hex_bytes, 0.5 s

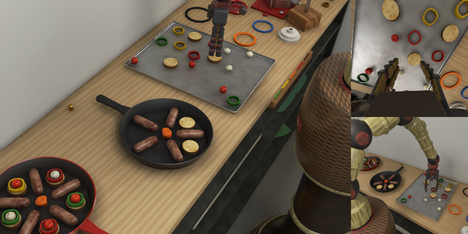R 234 1143 1620, 1 100 -1, 12 1 99, 66. Base. Camera 1226, 5 68 73, 100 -7 0

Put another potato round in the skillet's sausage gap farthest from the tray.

7F18C18A78007FF8B87FE800800800
